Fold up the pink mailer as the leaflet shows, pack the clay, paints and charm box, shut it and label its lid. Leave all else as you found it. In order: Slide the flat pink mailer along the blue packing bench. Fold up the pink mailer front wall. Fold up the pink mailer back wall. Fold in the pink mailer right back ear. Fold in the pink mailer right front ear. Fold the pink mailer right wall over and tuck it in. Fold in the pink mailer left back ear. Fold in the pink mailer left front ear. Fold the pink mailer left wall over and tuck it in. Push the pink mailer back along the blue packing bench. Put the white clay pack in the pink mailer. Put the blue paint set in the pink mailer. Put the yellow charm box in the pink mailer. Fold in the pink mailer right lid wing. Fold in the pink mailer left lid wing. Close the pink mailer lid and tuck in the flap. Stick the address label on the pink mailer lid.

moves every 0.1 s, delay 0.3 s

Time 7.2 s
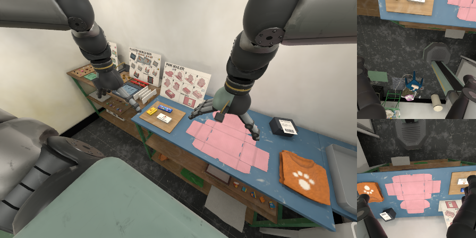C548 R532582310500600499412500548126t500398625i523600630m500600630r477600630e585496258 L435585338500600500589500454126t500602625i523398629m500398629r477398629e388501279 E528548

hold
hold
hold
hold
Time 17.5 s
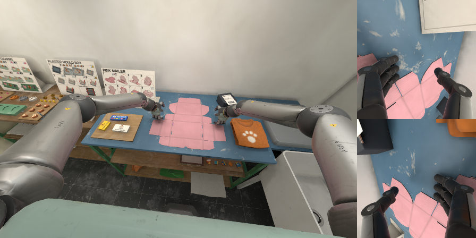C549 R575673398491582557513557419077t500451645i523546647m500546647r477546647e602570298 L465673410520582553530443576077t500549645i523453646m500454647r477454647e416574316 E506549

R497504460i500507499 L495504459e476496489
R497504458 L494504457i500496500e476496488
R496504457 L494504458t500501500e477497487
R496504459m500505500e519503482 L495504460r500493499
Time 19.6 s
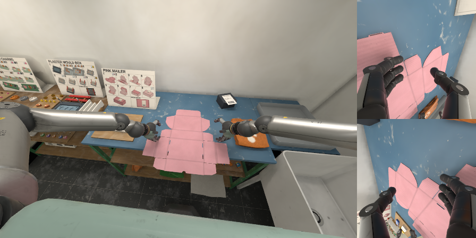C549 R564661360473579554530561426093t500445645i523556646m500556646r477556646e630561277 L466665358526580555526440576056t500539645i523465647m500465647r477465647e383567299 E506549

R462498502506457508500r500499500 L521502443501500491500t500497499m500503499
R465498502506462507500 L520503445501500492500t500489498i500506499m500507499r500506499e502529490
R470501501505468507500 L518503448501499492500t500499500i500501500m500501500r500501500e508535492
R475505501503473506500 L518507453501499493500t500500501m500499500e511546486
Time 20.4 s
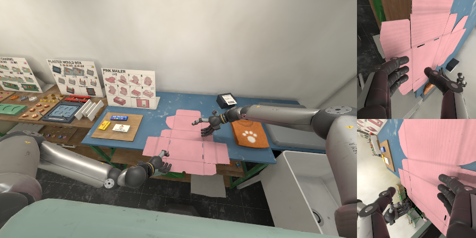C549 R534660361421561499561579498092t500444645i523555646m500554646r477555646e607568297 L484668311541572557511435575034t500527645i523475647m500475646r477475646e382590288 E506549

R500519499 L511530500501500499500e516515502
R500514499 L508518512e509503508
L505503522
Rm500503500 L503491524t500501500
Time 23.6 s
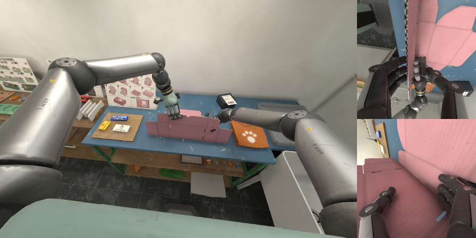C549 R529669362420559489558581509092t500445645i523554647m500555646r477554647e595577301 L499632367536592483511514598037t500528645i523474647m500473646r477475646e428548322 E506549

L500500500r500501500
Ri500507498 L500500500r500501500
hold
Rt500501500i500505499m500505500r500508499 L500500499t500501500i500499500m500499500r500499500
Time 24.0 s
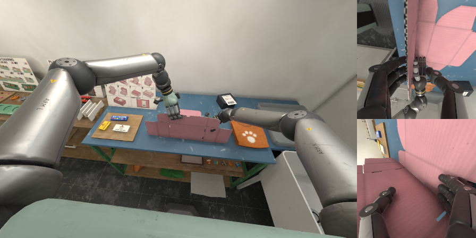C549 R529669362420559489558581509092t500445645i523554647m500555646r477554647e595577301 L499633367536592483511514598037t500528645i523474647m500473646r477474646e428548322 E506549

Rt500504500i500497500m500497500r500498500 L499501487503500500500t500505500i500495500m500495500r500495500
Rt500508500i500493500m500492500r500493500 L497501470507500499500t500508500i500492500m500492500r500490500
Rt500510500i500490500m500489500r500490500 L494503457510500499500t500511500i500489500m500489500r500486500
Rt500509500i500494500m500494500r500495500 L493507451512500498500t500512500i500488500m500489500r500484500
Rt500507500i500494500m500494500r500495500 L494514448514500498500t500512500i500489500m500489500r500483499
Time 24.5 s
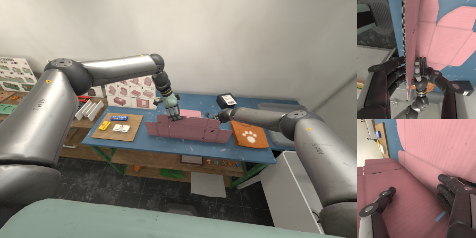C549 R529670361420559489558581508087t500446645i523552646m500552646r477551647e594577301 L498633364536592486511511599041t500530645i523471647m500471646r477471646e425548321 E506549

Rt500496500i500498500m500499500r500499500 L495519449515500497500r500493500e466512484
R505489499t500506500i500493500m500493500r500493500 L496524452516501497500r500499500e472516486
R510476500t500497500i500498500m500498500r500498500 L496529455517501497500r500503501e478524487
R518465498t500502500r500498500 L497533458519501497500
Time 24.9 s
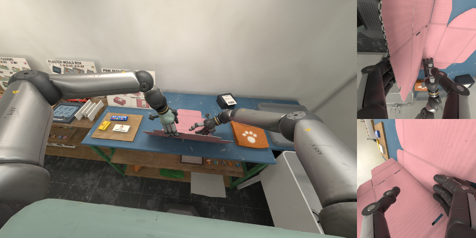C549 R530671361420559489558581508070t500455645i523544646m500543646r477544647e595578301 L496638344537593505510491599066t500542645i523459647m500458646r477453646e405553314 E506549

R523460493499501499500t500501500m500501500r500501500 L498535463520500497500r500502500
R523466490495508497500t500503500 L498533471518500497500
R516478489489517495500 L499528479515500498500
R512486488486522493500 L499526484513500498500e484543474
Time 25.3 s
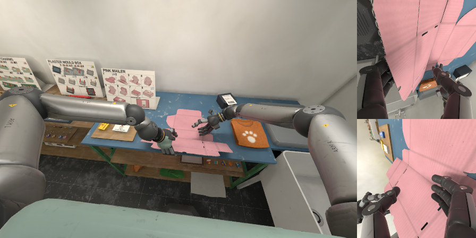C549 R535660360420559489558581508068t500455645i523541646m500540646r477541647e600571299 L495650326541587529510464593072t500546645i523456647m500456646r477455647e395562308 E506549

R508490489486522493500 L500524488512500498500e484545469
R506494490487520494500 L498526491511499498500e488543469
R504496492488519494500e513498489 L497525494510499498500e497540473
R503498491485523492500 L497517497508500499500e501527483
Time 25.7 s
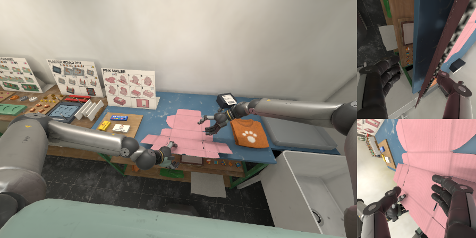C549 R542651356424564500563575479066t500457645i523541646m500541646r477541647e614559292 L494663318543578546509446583072t500546645i523456647m500456646r477456647e389579300 E506549

R504498489482529490500 Le501512493
R504498487479534489500
R502499487477538489500
R500500487477538489500
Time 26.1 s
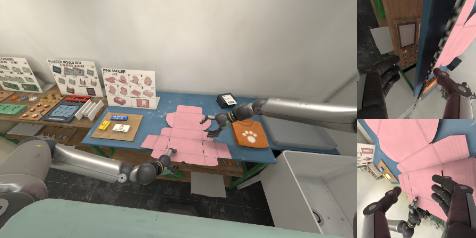C549 R544650353433573509557560444066t500457645i523541646m500541646r477541647e621557286 L493671315543572555508436576072t500546645i523456647m500456646r477456646e386595290 E506549

R499501488479537490500e490492510
R497502490480537491500
R495503491481537491500
R492504492482540492500
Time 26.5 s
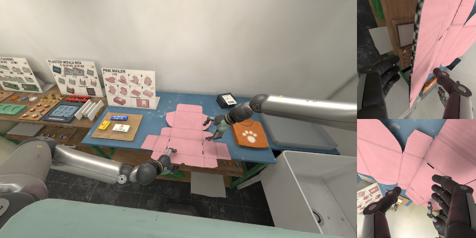C549 R545650348453587515521527406066t500457645i523541646m500541646r477541647e623554285 L493671316543571556508436576072t500546645i523456647m500456646r477456646e386596289 E506549

R489507491482545492500
R485508492483548492500e469506525
R481509493486549493500e464507525 Le501497500
R479511495490546494500
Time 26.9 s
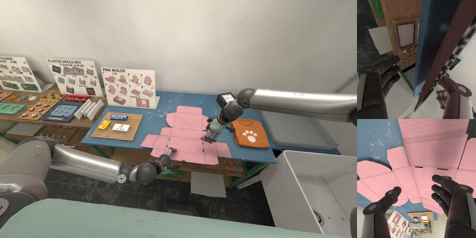C549 R543651344473596511466501406066t500457645i523541646m500541646r477541647e616551291 L493670316543571556508435576072t500546645i523456647m500456646r477456646e386595289 E506549

R479513496492544494500
R480513497493540494500e462510519
R482514497494534495500e466508514
R485525498496530496500
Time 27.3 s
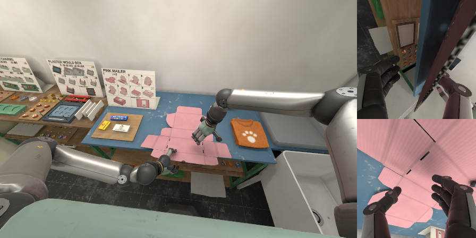C549 R536657342489599506413493451066t500457645i523541646m500541646r477541647e603556300 L493672316543571556508435576072t500546645i523456647m500456646r477456646e387596289 E506549

R487539498496527496500
R492534498498518498500 L501501498
R497513499500507499500
hold
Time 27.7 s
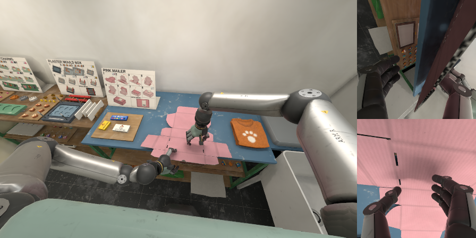C549 R529666341498600501400498499066t500457645i523541646m500541646r477541647e589562306 L493671316544571556508435576072t500546645i523456647m500456646r477456646e387596289 E506549

hold
hold
hold
hold
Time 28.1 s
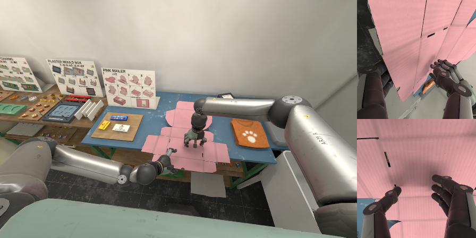C549 R527672341500600500401500510066t500457645i523541646m500541646r477541647e583568307 L493671316543571556508435576072t500546645i523456647m500456646r477456646e387596289 E506549

R501500500 L501499498
hold
hold
hold
R500507498500501500500
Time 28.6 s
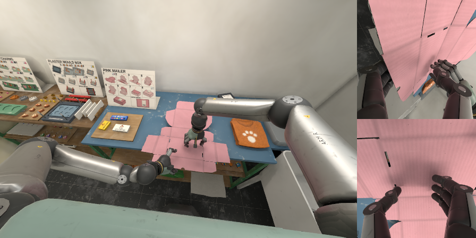C549 R527672342500600500401500510066t500457645i523541646m500541646r477541647e583568307 L494671316544571556508435576072t500546645i523456647m500456646r477456646e387596289 E506549

R500514498500503500500
R500516498
R501513499i500500501 L500499499
R502511499 L499497499500501500500
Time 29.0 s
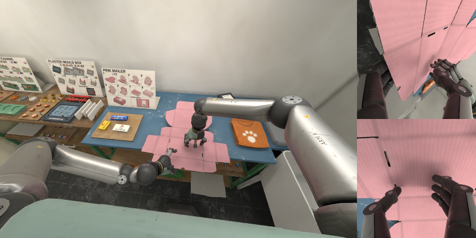C549 R527674342500600500401500511066t500457645i523541646m500541646r477541647e583569307 L494671315544571556508435576072t500546645i523456647m500456646r477456646e387596289 E506549

R502511499i500501502 L498494500499503500500r500503500
R502510499i500502502 L499487505497502500500r500505500
R502509499 L501483510495501500500
L503484513492501501500r500507500e501472518
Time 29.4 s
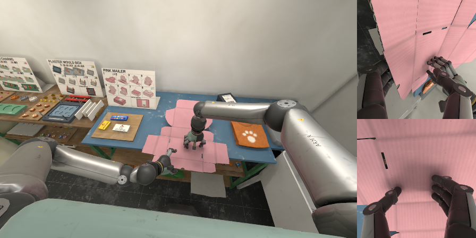C549 R527678342500600500401500513065t500458645i523540646m500541646r477541647e582572307 L493671316543571556509435575073t500546645i523456647m500456646r477452647e387596289 E506549

R502508499500500500500 L503487516489501502500m500503500r500507499e508471524
Ri500503501 L503489522486501502500r500508499e514471527
Rr500499500 L503494527481500503500m500504500
L503498530479499505500i500504499m500504500
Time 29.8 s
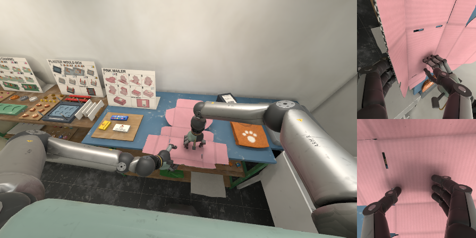C549 R527678342500600500401500513065t500457645i523540646m500541646r477541646e582573308 L494666320545574550511440579075t500546645i523454647m500453646r477452647e385588293 E506549

Ri500504501 L503501531481499505500i500505500m500505500r500506500
L503502528487500503500r500505500
L502503523494500501500i500506500
L502504518i500508500r500502500
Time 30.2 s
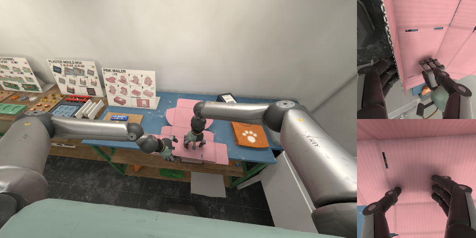C549 R527678342500600500401500514066t500457645i523540646m500541646r477541646e581573308 L495664330542586530513462592074t500546645i523453647m500454646r477456646e393578304 E506549

R502508497 L502505514i500509500r500497500
Rt500499501r500500501 L502504510i500511500r500496500
Rm500500501 L501502506m500501500r500496500
L500499499i500513500m500498500r500497500
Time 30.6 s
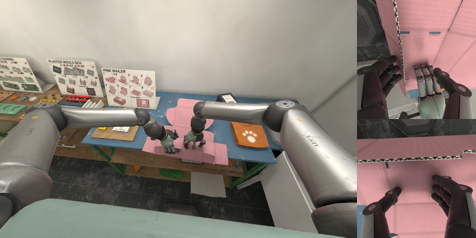C549 R527678342500600500401500514065t500458645i523541646m500541646r477541646e581573308 L496666338541589519513474596072t500546645i523451646m500456646r477461646e398576309 E506549

L498495490i500514500
L497493482502500500500i500514499
L498494478505500500500
L498494476507500499500
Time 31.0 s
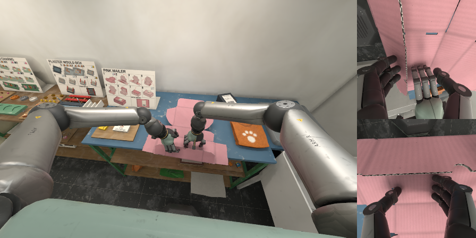C549 R527678342500600500401500514065t500458645i523541647m500541647r477541647e581572308 L496666340540590519513474596070t500546645i523452646m500458646r477457646e399576309 E506549

Ri500504501 L498492477508501498500i500505500
L496486480506500499500
Rm500500499 L494475484499500499500i500500501e489485496
L489475501491499496500i500499500e485480493
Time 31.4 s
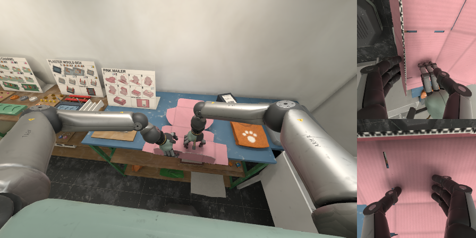C549 R527678342500600500401500514065t500458645i523541647m500541647r477541647e582572307 L495663331541588524512469594072t500546645i523461646m500456646r477456646e394577306 E506549

Rt500498501 L481488527483498491500i500496500e479485486
Rt500498500r500500499 L474500547478498487500i500494500e483492487
L469504556476498485500i500494500
Rt500497500m500500501 L471504555477497485500
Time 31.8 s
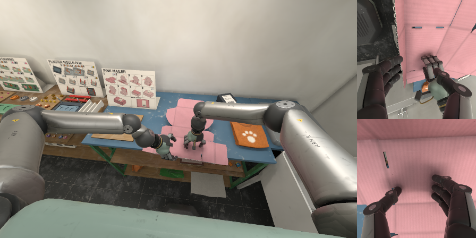C549 R527679342500600500401500514065t500458645i523541647m500541646r477541647e581573308 L492655326544587524511469594072t500546645i523463646m500456646r477456646e388572302 E506549

L473504552478497486500e519502516
L477505544480498487500e529497524
L479504540483497489500e534495527
L481503536485497491500e539499526
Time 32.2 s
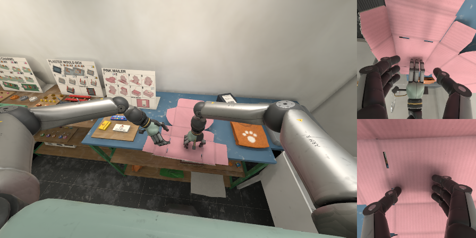C549 R527678342500600500401500514066t500457645i523540647m500541646r477541646e582573307 L479656348561579498503500600072t500546645i523457646m500456646r477456646e385571300 E506549

L483503533486498492500e547505525
Ri500505500 L488501524491499494500
L495499511496499497500
hold
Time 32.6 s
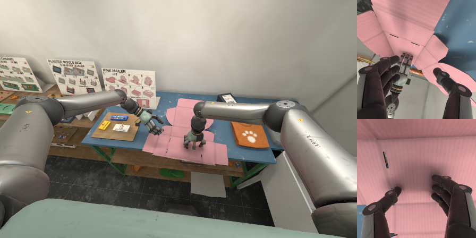C549 R527678342500600500401500514066t500457645i523540647m500541647r477541646e582572307 L470657364574564481502526597072t500546645i523456646m500456646r477456646e399570310 E506549

hold
Rt500498501 L501502500t500499500i500501500m500501500r500501500
Ri500504501 L502514505500499500500t500496500i500504500m500504500r500504500
L503527509500498500500t500495500i500505500m500505500r500505500
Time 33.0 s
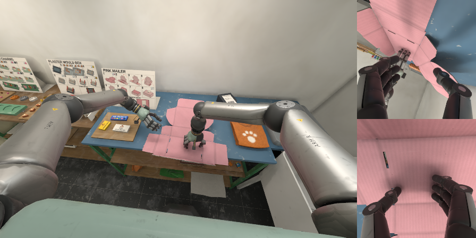C549 R527679342500600500401500514066t500457645i523541646m500541646r477541646e581573307 L466658370578558477503534594072t500546645i523456646m500456646r477456646e408572314 E506549

L504531508498497499500t500495500i500505500m500505500r500505500
L505529505497496498500t500495500i500505500m500505500r500505500
L504524501495496497500t500495500i500505500m500505500r500505500
L505519498494496497500t500495500r500505500
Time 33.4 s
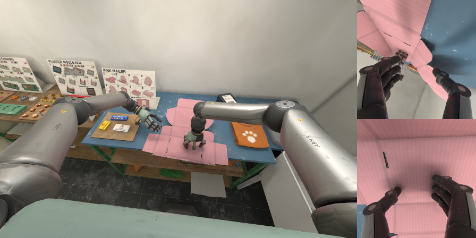C549 R527679342500600500401500514066t500457645i523541646m500541646r477541646e582573307 L467664373578558478502534594068t500544645i523459646m500459646r477458646e414577316 E506549

L514510494493498497500t500497500i500501500m500501500r500501500
Ri500503501 L524503491494501498500t500487498i500507499m500507499r500507499e520515496
L531499490496504499500t500498500i500501500m500501500r500501500e512503500
Rm500499501 L534498491499505500500t500491499i500505500m500505500r500505500e515501502
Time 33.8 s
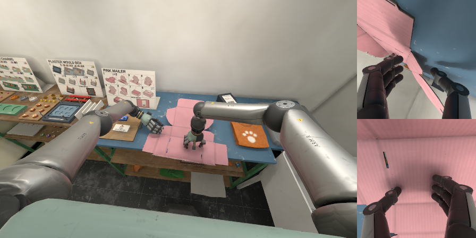C549 R527679342500600500401500514066t500458645i523542647m500541647r477541646e581572307 L468674374582553478498541591057t500539645i523464646m500464646r477464646e428592314 E506549

L535498492500505500500t500504501i500498501m500498501r500498501e520502501
L532497492500505500500t500503501e518500501
Rm500499500 L519492489500505499500m500498500e501491504
L506487488502504498500r500499500e482479508
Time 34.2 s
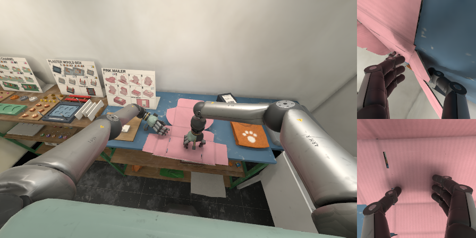C549 R527678342500600500401500514066t500457645i523541647m500541647r477541646e581572307 L480675371582550470504547588048t500533644i523467646m500467646r477467646e435595314 E506549

L497489487510503497500e462475506
Ri500502500 L497495485519504495500t500501500e451481499
L497497485526504494500e444490489
L497499484530503494500e442498480
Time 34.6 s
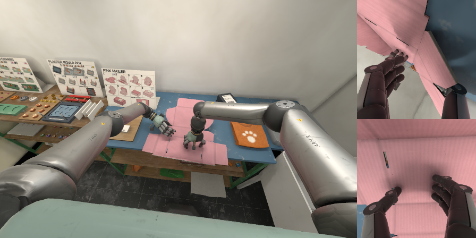C549 R526679342500600500401500514066t500458645i523542647m500541647r477541646e581573307 L488673367580549465510546588051t500535645i523466647m500466647r477466647e434590316 E506549

L501499484528500496500e447502476
Rt500498500 L506499485521495497500e458504476
L508498489512494498500t500498499e474505482
L506498495t500497499
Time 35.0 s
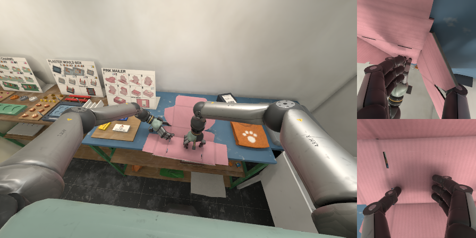C549 R527678342500600500401500513066t500457645i523541646m500541646r477541646e581572307 L487672362583553480517511598054t500538645i523466647m500466646r477466647e410585311 E506549

L504499498501499500500
hold
Lt500497500
L502500496501500500500
